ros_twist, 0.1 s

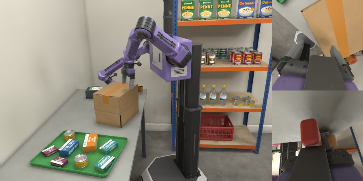R 302 -545 42, -68 10 -73, -13 -99 -1, 26. L 337 -4 274, 11 -9 -99, 24 -96 12, 94. Base. Camera 635 1448 777, -22 -91 -35, -97 25 -4

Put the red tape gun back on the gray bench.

right_twist: {linear: {x: 0.006, y: -0.007, z: -0.041}, angular: {x: 0.00, y: 0.00, z: 0.00}}
right_gripper: {position: 0.000}
left_twist: {linear: {x: 0.000, y: 0.000, z: 0.000}, angular: {x: 0.00, y: 0.00, z: 0.00}}
left_gripper: {position: 0.094}
cmd_vel: {linear: {x: 0.000, y: 0.000}, angular: {z: 0.00}}
